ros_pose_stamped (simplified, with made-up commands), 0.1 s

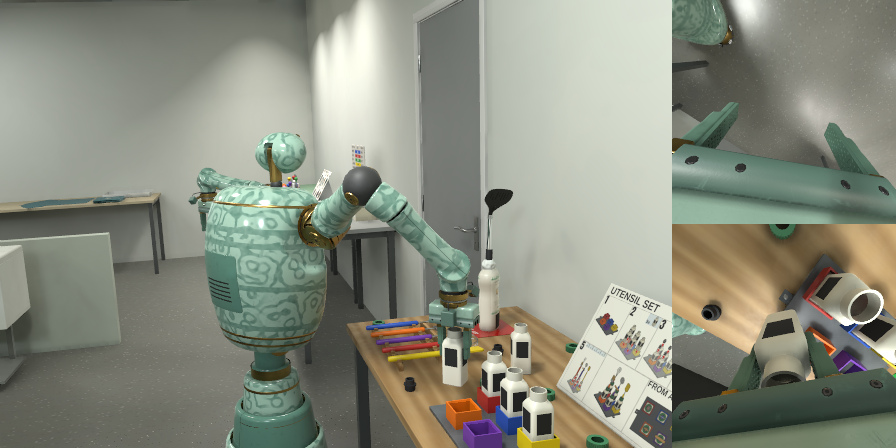R 115 -641 944, 1 0 -100, 31 -95 0, 49. L 195 677 1096, 0 0 -100, 0 100 0, 110. Base. Camera -991 -1540 1502, 63 76 -16, 76 -65 -5
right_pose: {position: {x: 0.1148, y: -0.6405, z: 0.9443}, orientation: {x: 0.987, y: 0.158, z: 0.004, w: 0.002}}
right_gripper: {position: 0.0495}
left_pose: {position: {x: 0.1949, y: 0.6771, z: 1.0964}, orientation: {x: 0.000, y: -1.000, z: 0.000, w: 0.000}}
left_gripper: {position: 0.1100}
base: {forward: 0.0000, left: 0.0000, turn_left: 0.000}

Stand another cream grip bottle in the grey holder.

right_pose: {position: {x: 0.0918, y: -0.6720, z: 0.9510}, orientation: {x: 0.997, y: 0.075, z: 0.003, w: 0.002}}
right_gripper: {position: 0.0395}
left_pose: {position: {x: 0.1951, y: 0.6771, z: 1.0964}, orientation: {x: 0.000, y: -1.000, z: 0.000, w: 0.000}}
base: {forward: 0.0000, left: 0.0002, turn_left: 0.000}
